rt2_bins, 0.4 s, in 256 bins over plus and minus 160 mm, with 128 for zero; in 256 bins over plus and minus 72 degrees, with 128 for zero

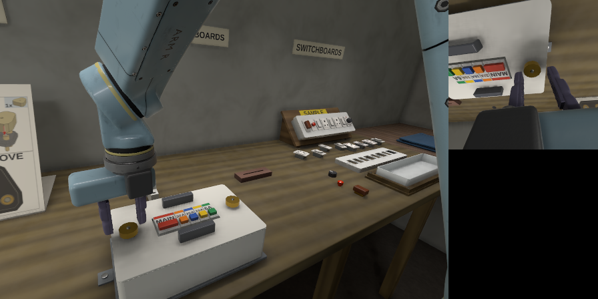R 422 204 103, 0 0 -100, -9 100 0, 36. Camera 106 238 333, 81 -48 -35, -49 -87 6

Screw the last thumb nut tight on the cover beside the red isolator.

0 128 127 181 128 128 128 4
